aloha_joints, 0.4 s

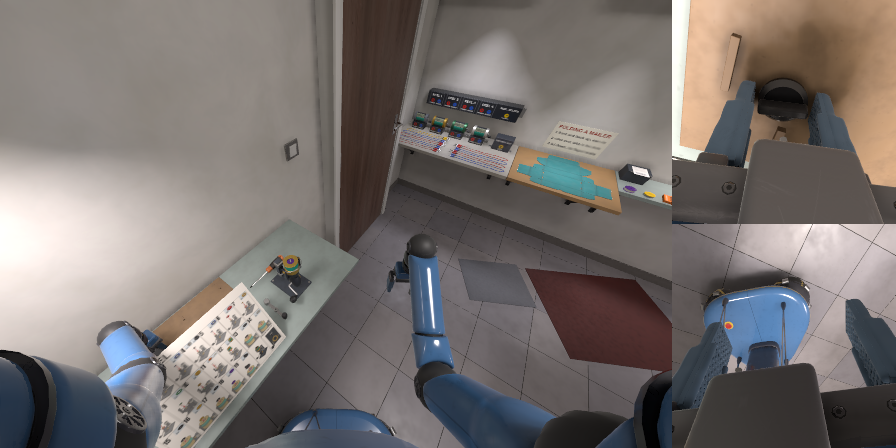R joints 1 14 101 0 -115 -1, 508 -224 233, 0 0 -100, 0 -100 0, 94. L joints 60 30 38 0 -68 5, 328 646 29, 0 0 -100, 91 -42 0, 45. Torso joints 835. Base. Camera 111 2 962, 69 2 -72, 2 -100 0
[1.050, 0.527, 0.666, 0.002, -1.191, 0.085, 0.48, 0.020, 0.245, 1.761, 0.000, -2.007, -0.020, 1.00, 0.835, 0.000, 0.000, 0.000]

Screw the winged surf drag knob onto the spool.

[1.049, 0.543, 0.618, 0.002, -1.156, 0.086, 0.48, 0.020, 0.245, 1.761, 0.000, -2.006, -0.020, 1.00, 0.835, 0.000, 0.000, 0.000]
